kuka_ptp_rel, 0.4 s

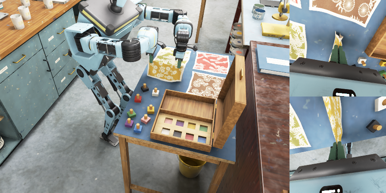R joints 127 6 -97 112 -84 81 -90, 345 45 122, 0 0 -100, 26 -97 0, 2. L joints 116 24 -86 91 -92 93 -98, 529 88 121, 0 0 -100, 25 -97 0, 2. Torso joints 393. Base. Camera 991 -1101 996, -38 63 -67, 85 52 0

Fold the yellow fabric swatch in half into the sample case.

R: PTP_REL {A1 3.09, A2 0.25, A3 2.22, A4 -0.49, A5 3.91, A6 1.34, A7 -0.85}
R: GRIP(3.2)
L: PTP_REL {A1 2.34, A2 -0.16, A3 1.51, A4 -0.36, A5 2.16, A6 2.43, A7 -0.04}
L: GRIP(3.6)
